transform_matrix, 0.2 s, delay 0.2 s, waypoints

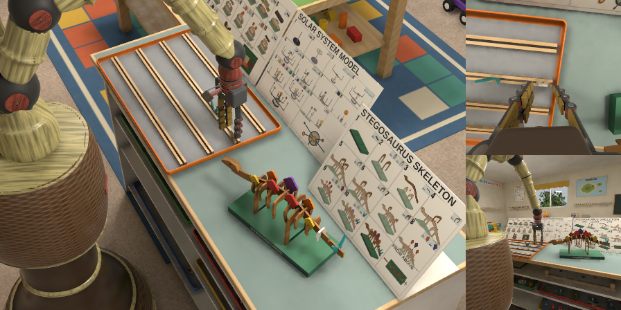R 569 176 61, 0 0 -100, 52 -85 0, 46. Camera 462 -1217 1466, 5 67 -74, 100 -9 -1
matrix: 0.854 0.521 0.000 0.569 0.521 -0.854 0.000 0.176 0.000 0.000 -1.000 0.061; gripper: 0.046

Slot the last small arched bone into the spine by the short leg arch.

matrix: 0.854 0.521 0.001 0.570 0.521 -0.854 0.000 0.176 0.001 0.000 -1.000 0.040
